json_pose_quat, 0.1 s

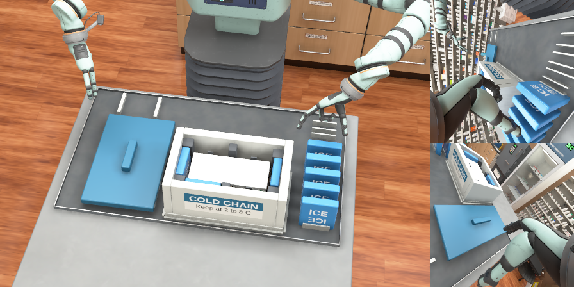R 453 -347 203, 0 0 -100, 90 43 0, 81, tips 13 -16 101, 17 93 103, 3 95 103. L 502 301 173, 51 5 -86, 7 99 10, 64, tips 9 5 104, 16 -29 61, 4 -114 98. Base. Camera 1767 199 1579, -64 -10 -76, -15 99 0
{"right": {"position": [0.453, -0.347, 0.203], "rotation": [0.001, 0.533, 0.846, -0.001], "gripper": 0.081, "thumb": [0.013, -0.016, 0.101], "index": [0.017, 0.093, 0.103], "middle": [0.003, 0.095, 0.103]}, "left": {"position": [0.502, 0.301, 0.173], "rotation": [0.262, 0.049, 0.963, 0.040], "gripper": 0.064, "thumb": [0.009, 0.005, 0.104], "index": [0.016, -0.029, 0.061], "middle": [0.004, -0.114, 0.098]}, "base": [0.000, 0.000, 0.000]}

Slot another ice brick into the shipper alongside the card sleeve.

{"right": {"index": [0.017, 0.094, 0.101], "middle": [0.004, 0.095, 0.103]}, "left": {"position": [0.491, 0.320, 0.149], "rotation": [0.256, 0.049, 0.964, 0.039]}}
